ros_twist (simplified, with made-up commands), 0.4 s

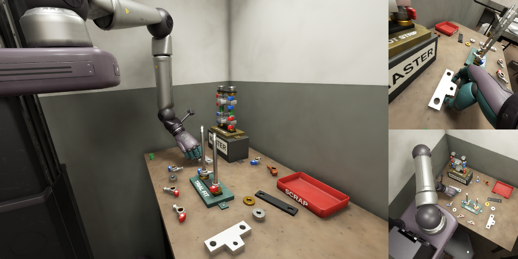R 417 139 17, 34 5 -94, 14 -99 0, 30, tips 15 16 125, 16 78 125, 6 44 74, -10 40 66, -21 39 59. Base. Camera 165 -512 372, 33 89 -30, 93 -36 -6

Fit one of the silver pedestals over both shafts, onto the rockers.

twist: {linear: {x: 0.000, y: 0.000, z: 0.000}, angular: {x: 0.00, y: 0.00, z: 0.00}}
gripper: {position: 0.004}
thumb: {thumb_x: -0.001, thumb_y: 0.025, thumb_z: 0.000}
index: {index_x: -0.001, index_y: -0.033, index_z: 0.000}
middle: {middle_x: 0.000, middle_y: 0.000, middle_z: 0.000}
ring: {ring_x: 0.000, ring_y: 0.000, ring_z: 0.000}
little: {little_x: 0.000, little_y: 0.000, little_z: 0.000}
cmd_vel: {linear: {x: 0.000, y: 0.000}, angular: {z: 0.000}}
